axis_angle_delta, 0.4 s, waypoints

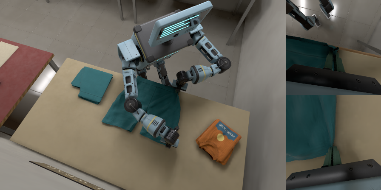R 661 -259 15, 0 1 -100, 74 67 1, 3. L 342 18 15, -1 0 -100, 74 67 -1, 7. Base. Camera 810 -495 1239, -41 19 -89, 46 89 -3

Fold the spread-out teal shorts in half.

right position: -0.2 0.2 -0.2; rotation: -0.28 0.96 0.00 0.7; gripper: 0.5
left position: 0.1 0.1 0.0; rotation: 0.60 -0.35 0.72 0.7; gripper: 0.8
base: 0.0 0.0 0.0
